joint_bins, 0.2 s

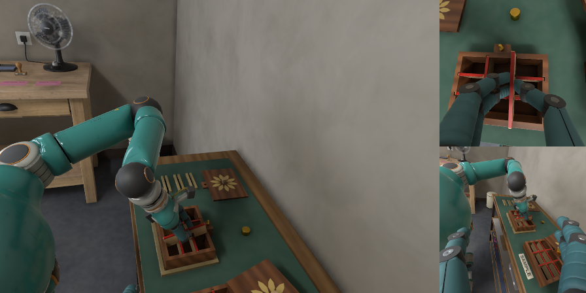R joints 29 68 77 144 -40 76 -100, 243 -207 1122, 36 88 -29, 92 -28 28, 126, tips 0 -75 146, 12 74 147, -12 74 147. L joints 130 51 -75 129 -102 101 15, 457 57 931, 52 10 -85, 3 -99 -10, 0, tips 0 7 145, 12 -9 146, -12 -8 146. Torso joints 346. Base. Camera 311 -433 1481, 34 80 -50, 94 -33 11

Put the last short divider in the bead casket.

128 128 128 128 128 128 128 255 128 128 128 128 128 128 128 128 128 128 130 133 118 142 127 117 0 128 128 128 128 128 128 128 128 128 128 128 128 128
